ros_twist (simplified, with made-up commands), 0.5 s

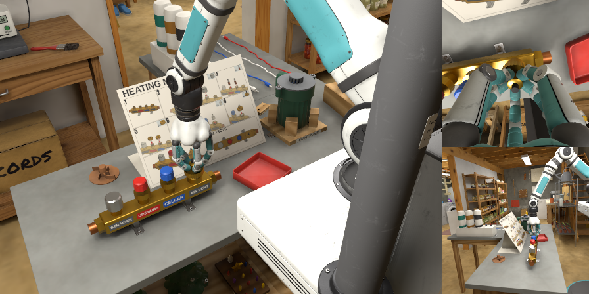R 535 106 122, 0 0 -100, -91 -42 0, 18, tips 0 -16 146, 15 -4 146, 9 14 146, -11 14 146, -16 -6 147. Base. Camera -226 469 783, 70 -41 -59, -53 -85 -4

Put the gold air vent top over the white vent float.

twist: {linear: {x: -0.002, y: 0.000, z: -0.001}, angular: {x: -0.01, y: 0.00, z: 0.03}}
gripper: {position: 0.021}
thumb: {thumb_x: 0.000, thumb_y: -0.029, thumb_z: 0.014}
index: {index_x: 0.039, index_y: -0.013, index_z: 0.023}
middle: {middle_x: 0.028, middle_y: 0.037, middle_z: 0.025}
ring: {ring_x: -0.025, ring_y: 0.039, ring_z: 0.025}
little: {little_x: -0.043, little_y: -0.021, little_z: 0.027}
cmd_vel: {linear: {x: 0.000, y: 0.000}, angular: {z: 0.000}}
